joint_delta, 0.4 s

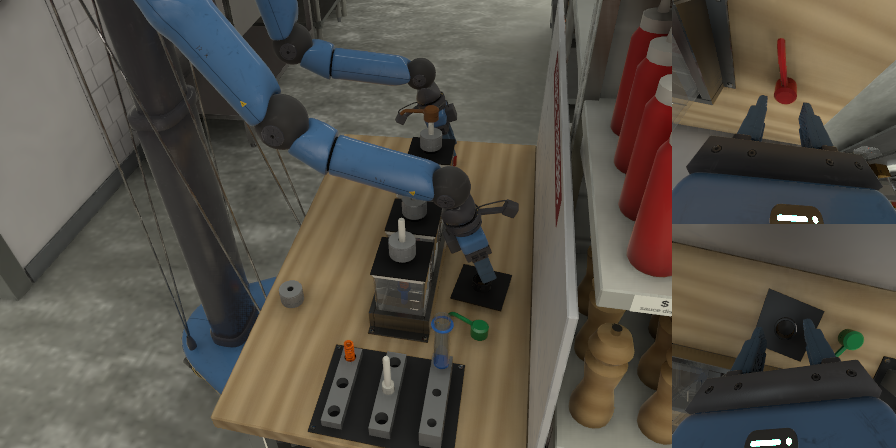R joints 0 26 49 9 -58 154, 640 -188 75, 31 13 -94, 38 -92 0, 53. L joints 6 4 78 1 -61 -1, 523 258 55, 34 3 -94, -8 100 0, 46. Torso joints 826. Base. Camera 656 -1042 920, -26 71 -65, 96 26 -10

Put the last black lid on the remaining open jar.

R500505465500540510500 L500499501500500500500 B500500500
